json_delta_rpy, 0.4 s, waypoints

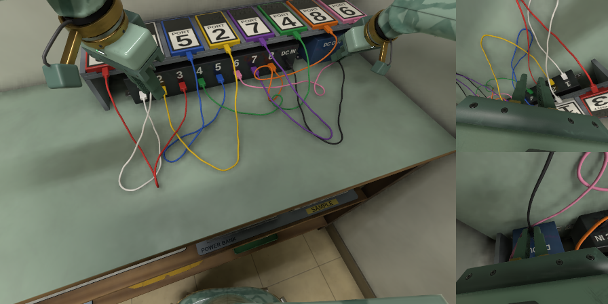R 732 -342 865, 55 15 -82, -27 96 0, 10. L 502 118 967, 21 -15 -97, 57 82 0, 21. Base. Head -3 57. Camera 197 -4 1223, 54 -3 -84, -5 -100 0

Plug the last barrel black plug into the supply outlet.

{"right": {"position": {"x": 18.3, "y": 5.1, "z": -1.7}, "rotation": {"roll": 0.6, "pitch": -1.4, "yaw": 0.0}, "grip": 0.00}, "left": {"position": {"x": 0.1, "y": 0.1, "z": -0.1}}, "head": {"pan": 0.1, "tilt": -0.1}}
